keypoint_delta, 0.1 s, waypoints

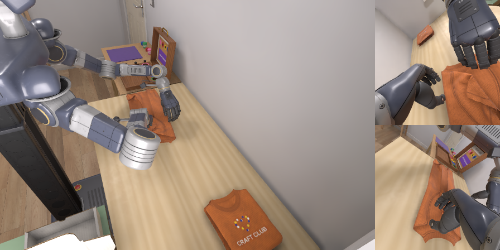R -197 764 779, 0 100 7, -12 -6 99, 38, tips 15 21 124, 21 73 125, 4 73 125, -13 74 122, -28 75 109. L -76 748 874, 1 100 -2, -51 2 86, 37, tips 15 -21 124, 21 -73 126, 4 -73 125, -13 -74 122, -28 -76 109. Base. Camera 828, 2 68 74, 100 -4 0

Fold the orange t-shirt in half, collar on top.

R502509487507500495486501500t500500500i500500500m500500500r500500500l500500500 L512521447507499501488500502t500500500i500500500m500500500r500500500l500500500 B500500500
